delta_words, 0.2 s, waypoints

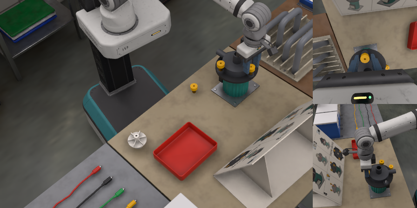R 217 1200 1088, 0 100 0, -79 0 -62, 35. Camera 1368, -7 78 62, 100 9 0

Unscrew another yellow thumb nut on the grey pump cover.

R right 0 cw 32
